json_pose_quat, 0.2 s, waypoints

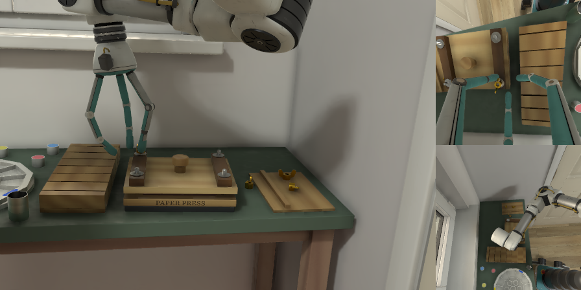R 457 -185 79, -7 -16 -98, 43 88 -18, 46, tips 0 -32 200, 24 14 200, -25 14 200. Base. Camera -451 -380 380, 95 2 -30, 4 -100 5
{"arm": {"position": [0.457, -0.185, 0.079], "rotation": [0.018, -0.225, -0.970, 0.088], "gripper": 0.046, "thumb": [0.000, -0.032, 0.200], "index": [0.024, 0.014, 0.200], "middle": [-0.025, 0.014, 0.200]}, "base": [0.000, 0.000, 0.000]}

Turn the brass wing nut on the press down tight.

{"arm": {"position": [0.474, -0.164, 0.079], "rotation": [0.020, -0.226, -0.970, 0.088], "index": [0.024, 0.014, 0.199]}}
